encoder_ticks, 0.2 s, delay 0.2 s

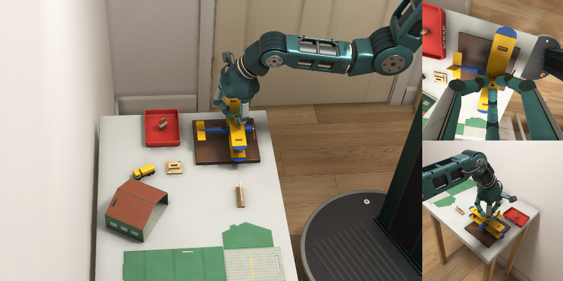R joints 27 13 85 -9 -59 -166, 469 -215 101, 0 0 -100, -78 63 0, 13, tips 0 -15 151, 13 8 151, -13 7 150. Torso joints 822. Base. Camera 1143 824 1362, -34 -58 -74, -88 47 4
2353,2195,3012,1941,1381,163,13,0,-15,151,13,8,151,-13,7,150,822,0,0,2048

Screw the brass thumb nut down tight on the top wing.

2297,2242,2934,1686,1248,628,0,0,-3,145,-2,-2,142,2,-1,142,822,0,0,2048
